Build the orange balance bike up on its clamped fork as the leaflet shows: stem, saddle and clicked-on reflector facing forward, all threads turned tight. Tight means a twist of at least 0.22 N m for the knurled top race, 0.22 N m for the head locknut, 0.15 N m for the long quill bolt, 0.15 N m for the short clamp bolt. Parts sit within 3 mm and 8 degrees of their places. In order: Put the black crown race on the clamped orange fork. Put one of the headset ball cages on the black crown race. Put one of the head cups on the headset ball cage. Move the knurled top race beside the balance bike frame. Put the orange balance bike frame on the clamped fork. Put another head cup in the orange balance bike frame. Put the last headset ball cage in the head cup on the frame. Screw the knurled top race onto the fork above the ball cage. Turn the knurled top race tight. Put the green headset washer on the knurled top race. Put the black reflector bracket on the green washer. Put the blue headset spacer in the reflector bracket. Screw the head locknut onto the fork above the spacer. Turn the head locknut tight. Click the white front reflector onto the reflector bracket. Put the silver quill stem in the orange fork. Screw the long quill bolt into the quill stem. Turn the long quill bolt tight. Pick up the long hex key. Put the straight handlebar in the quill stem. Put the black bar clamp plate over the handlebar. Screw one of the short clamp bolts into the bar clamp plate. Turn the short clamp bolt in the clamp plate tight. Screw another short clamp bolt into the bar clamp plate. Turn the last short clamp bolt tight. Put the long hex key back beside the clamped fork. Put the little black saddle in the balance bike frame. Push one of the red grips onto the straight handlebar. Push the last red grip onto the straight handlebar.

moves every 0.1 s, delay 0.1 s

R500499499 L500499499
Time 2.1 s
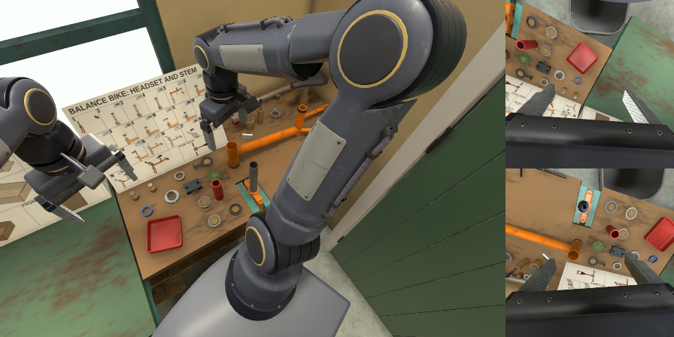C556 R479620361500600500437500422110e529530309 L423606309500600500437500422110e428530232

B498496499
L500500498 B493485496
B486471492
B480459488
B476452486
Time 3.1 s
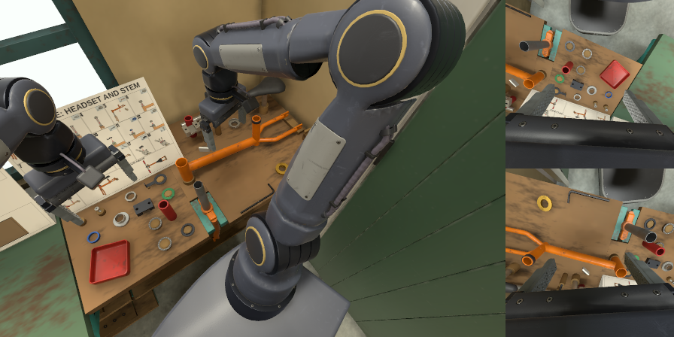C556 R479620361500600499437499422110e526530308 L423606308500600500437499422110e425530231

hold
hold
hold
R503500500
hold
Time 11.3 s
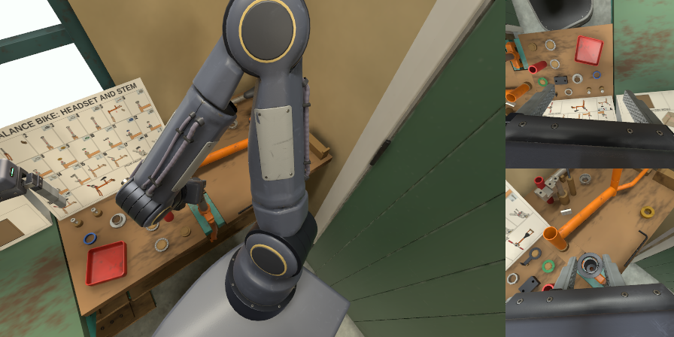C556 R458636335512579561598499481040e499535328 L387608301500600500408500460110e414534229

R500504499
R500504499
R501504499
R501502499500500501500
hold
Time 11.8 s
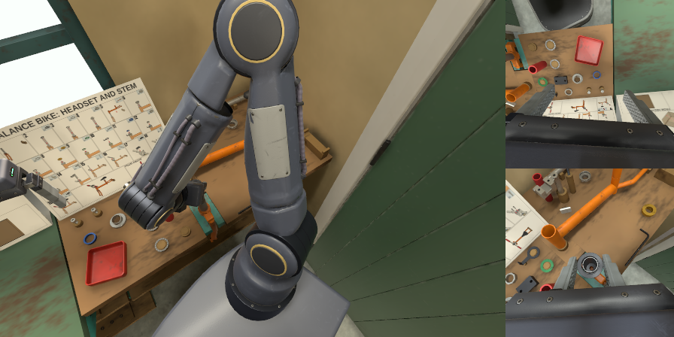C556 R458639335512579561598499481040e497536329 L387608301500600500408500460110e414534229

hold
R500510500
R500520500
R501527499
R500529499e468519515
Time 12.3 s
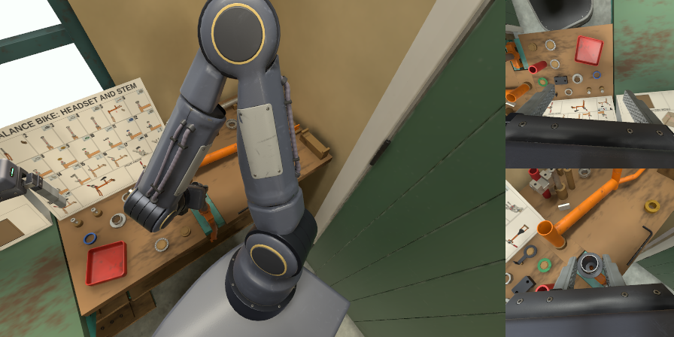C556 R458643335512579561598500481040e492538331 L387608301500600500408500460110e414534229

R501532499
R501533499
R500533499
R500532499
R501528499
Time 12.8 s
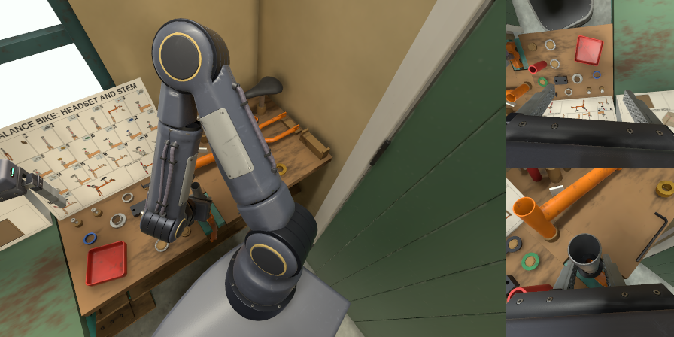C556 R458662335512579561598500481040e474550338 L387609301500600500408500460110e415534229

R501525499
R501518499
R501511499
R500504499
hold
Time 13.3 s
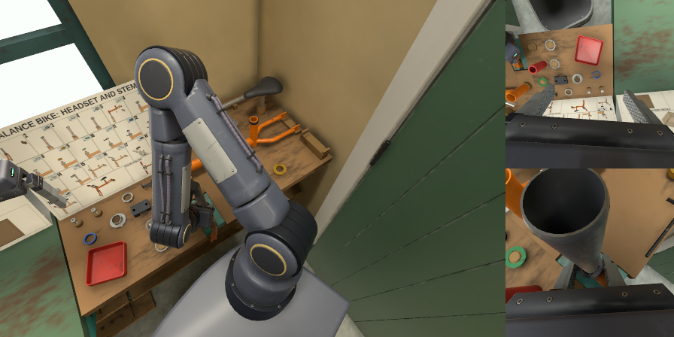C556 R458673335512579561598500481040e463561340 L387609301500600500408500460110e415534229

hold
R501499500500500500512
hold
hold
hold
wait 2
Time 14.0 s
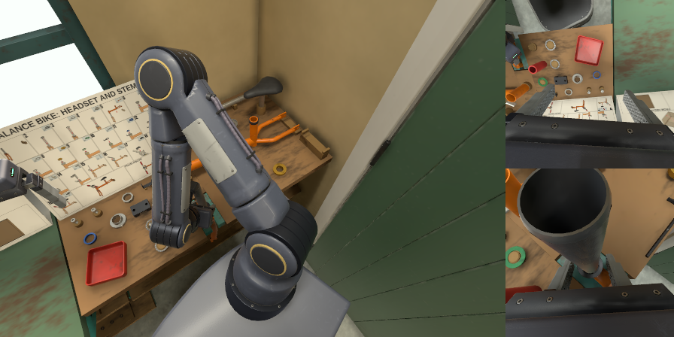C556 R458673335512579561598500481051e463561340 L387609301500600500408500460110e415534229

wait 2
R499490492 L495496492500499501500
R497480484 L488493484500497501500
R496472477 L481492474500494500500
R494468474e511479485 L476493468500491500500
R486469473e507483485 L472496464500489500500
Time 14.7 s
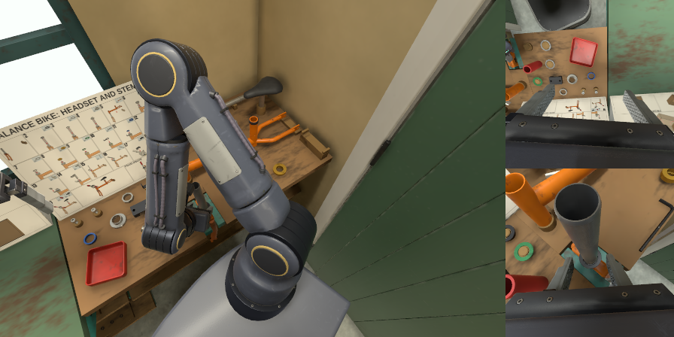C556 R457665329512579561598500481052e465555336 L382607295500600500410500456110e414533225

R476476473500500500503e497491485 L470499462500488500500
R464494472 L472503465500489500500
R457511472 L477506471500492500500
R457520475 L485506480500495500500
R461521477 L491505487
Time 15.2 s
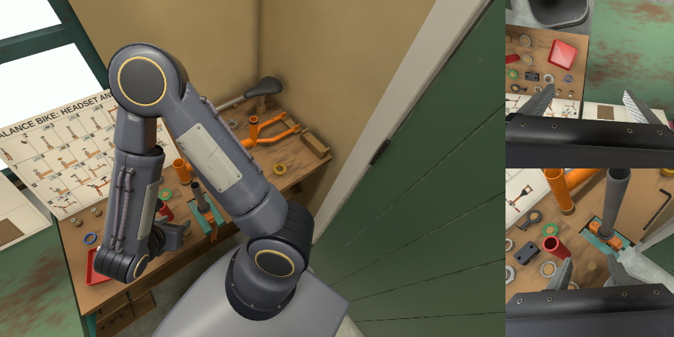C556 R444657316512579561598500481055e458555327 L368606279500600500419500441110e413533216

R474519484 L497502494500499501500
R486516492 L500500498
R495509497
hold
hold
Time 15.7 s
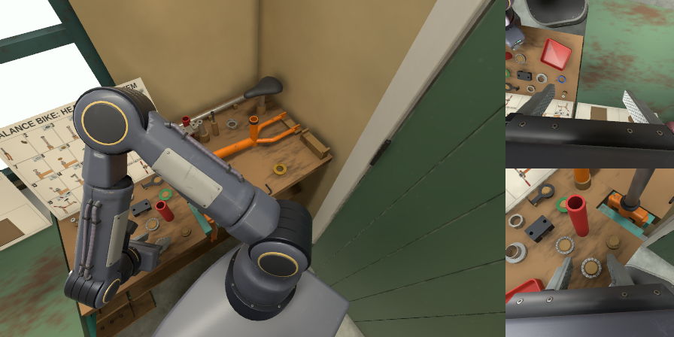C556 R429667308512578561598500481055e446564320 L365608274500600500421500438110e414533214

hold
R501506501
R501513501
R502517500e491514502
R501516500
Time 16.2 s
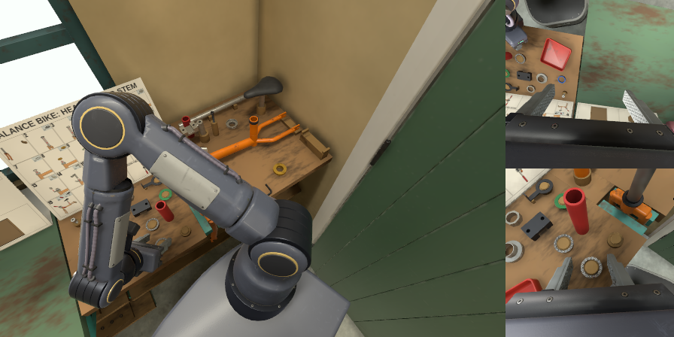C556 R429670308512579561598500481055e444566320 L365608274500600500421500438110e414533214

R501515500
R501512500
R501506500
hold
hold
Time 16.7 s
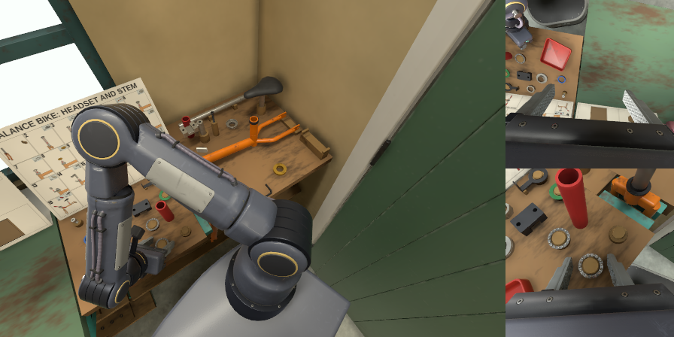C556 R429677308512579561598500481055e441572320 L365609274500600500421500438110e414533214

R501499500499500500474
hold
hold
hold
hold
hold
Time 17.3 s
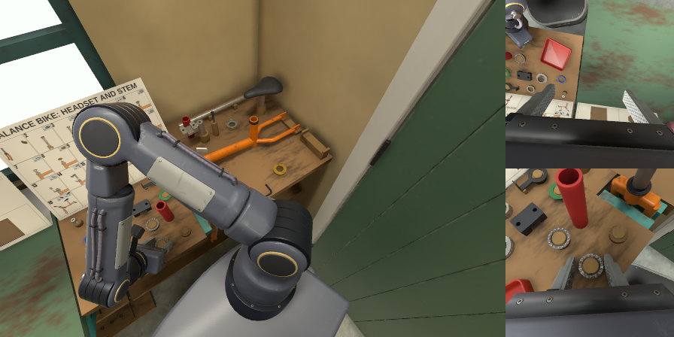C556 R429677308512579560598500481039e441572320 L365609274500600500421500438110e414533214

hold
hold
R502489500
R504477502
R510466508
R517459516
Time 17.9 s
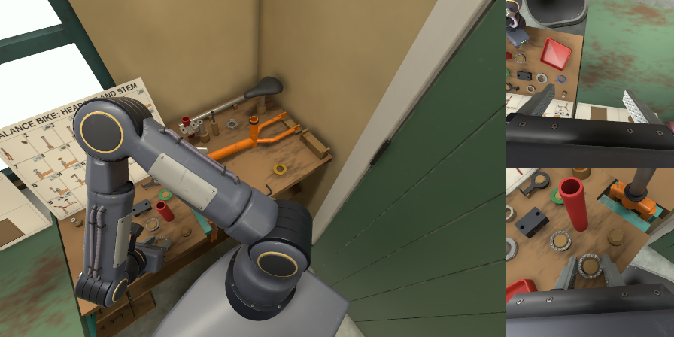C556 R430673308512579560598500481039e444568321 L365609274500600500421500438110e414533214

R522455520e542465519
R525452523501501500500e549464518
R526452523e554464513
R526452523e560466509
R526452524
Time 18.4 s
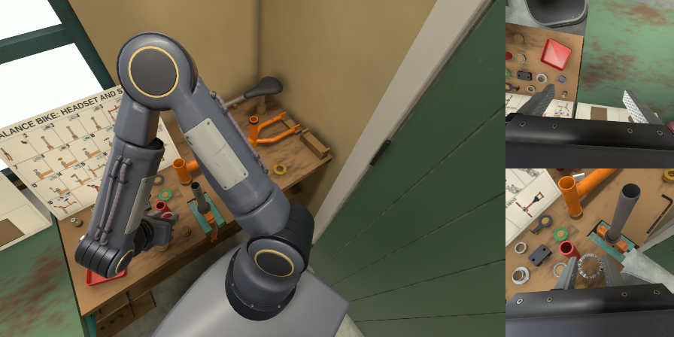C556 R440648319511579560598500481039e468548329 L365609274500600500421500438110e413533214

R527455525
R529472526
R530490527
R521504520
R511510510
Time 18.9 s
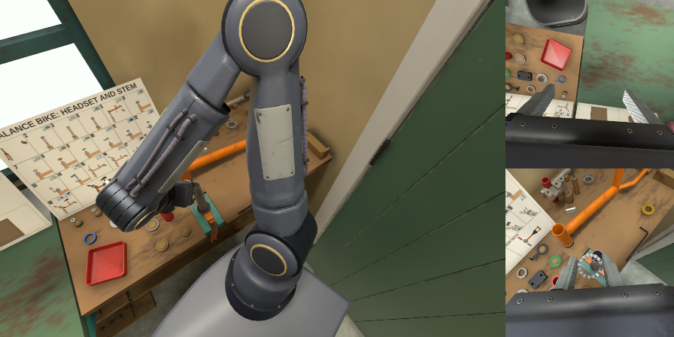C556 R453631331512579560598500481039e500535328 L365608274500600500421500438110e413533214

R505508503
R502503500
hold
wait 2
R500500499
R500502499
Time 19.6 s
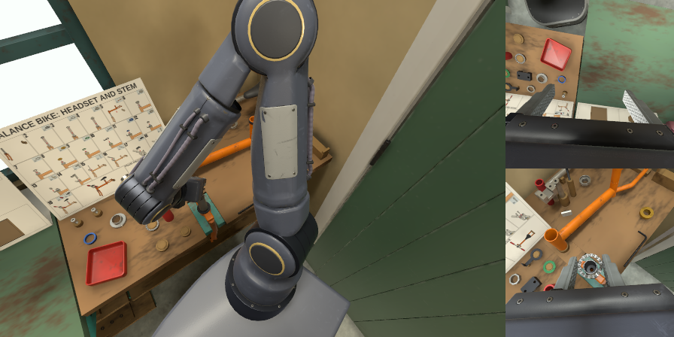C556 R458634335512579560598500481039e502536329 L365609274500600500421500438110e413533214

R500503500
R501504500
R501504500
R501504499
R501504499
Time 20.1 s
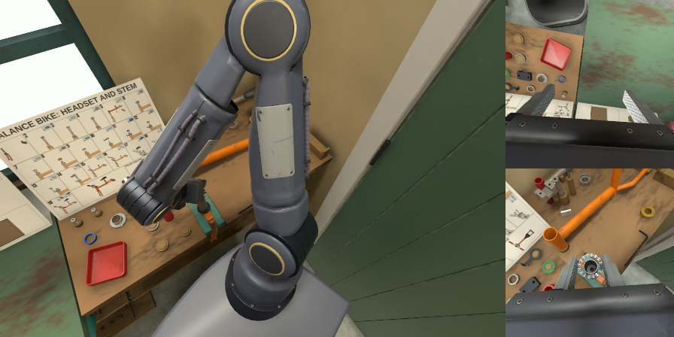C556 R458636335512579560598500481039e500536330 L365609274500600500421500438110e413533214

R501504499
hold
R501501499
hold
hold
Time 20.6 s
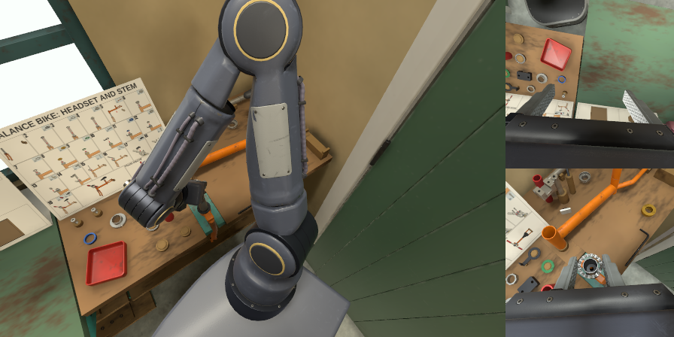C556 R458638335512579560598500481039e498537330 L365609274500600500421500438110e413533214

hold
R500511500
R500524500
R501533500
R501537499
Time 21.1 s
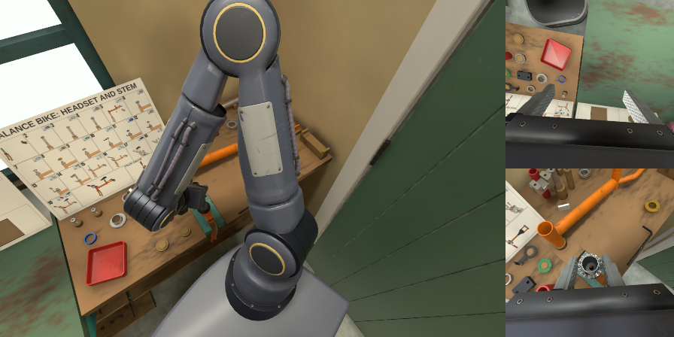C556 R458645335512579560598500480039e492539333 L365609274500600500421500438110e413533214

R501539499e461528517 L501499499
R501537499e463530516
R501535499
R501533499
R501525499
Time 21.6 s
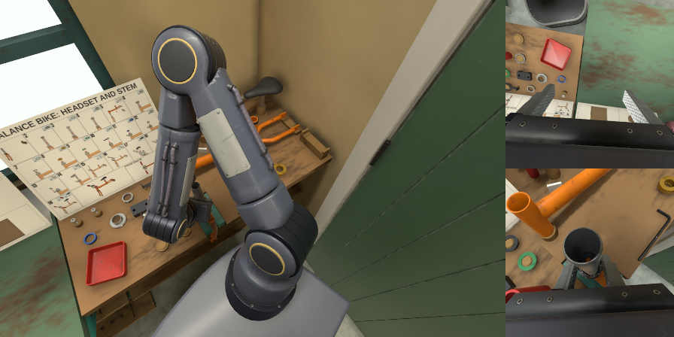C556 R458665335512579560598500480039e472554341 L365608274500600500421500438110e413532214

R501514499
R501506499
hold
hold
R500500500500500500512
hold
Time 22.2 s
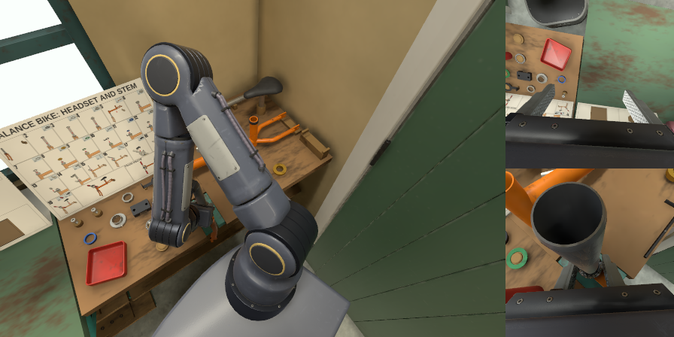C556 R458671335512579560598500481039e465561342 L365609274500600500421500438110e413533214

hold
hold
hold
hold
R500490493 L504498506498496498460
R498480485 L508500513496491495460
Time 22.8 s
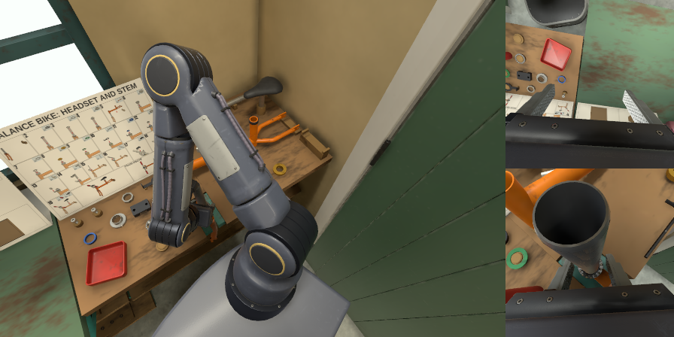C556 R458671335512579560598500481051e465561342 L365609274500600500421500438110e413533214

R497473479 L514516522493484492460
R497468476 L518533530490479489500
R497463481498505500500e524475489 L520542534490477487465
R499458486496511501500e537473494 L521545536491475485500
R502452494494520502500e551472496 L521544536493475485500
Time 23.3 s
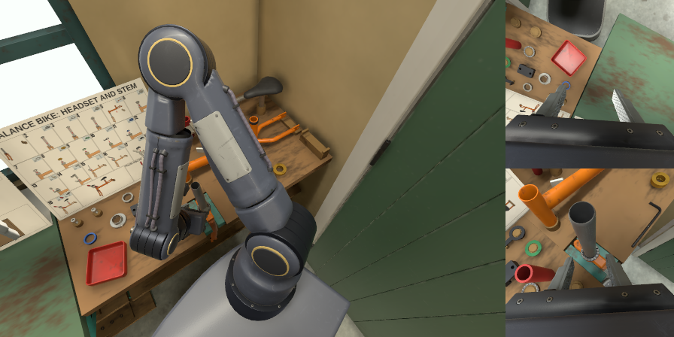C556 R456656325513579559598500478051e472550335 L372620287518598489444501417070e406539233

R503450501492527504500e557474495 L521544537494476485500
R503459510492532505500e551482497 L520543537496479487500
R502472517492534506500 L519544537498482488500
R501485524492536508500 L518545538499484489500
R500494528493536509500 L518545539500485490500
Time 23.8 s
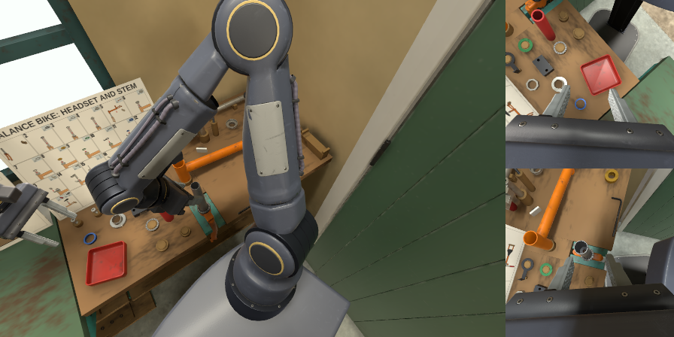C556 R457634327530588537576501435051e497538332 L383644307547588491483500402061e396558255

R500499530494535509500 L517543537501486492500
R499500529496534510500 L515538532501488493500
R498500530497535511500 L511530521501492495500
R497501531498534511500 L505521511501495497500
R497502536500535511500 L502511505
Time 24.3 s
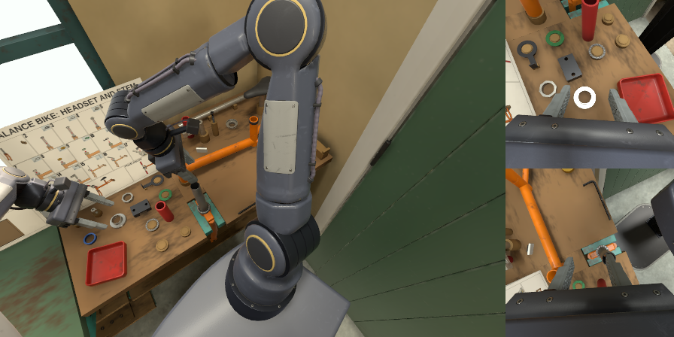C556 R456633343528596506519501402051e508538333 L391666324561580502505499400061e392578266

R496503540501534511500
R496505546502532510500
R496507552503530509500
R496508550504526508500
R497507544504522507500e499511516
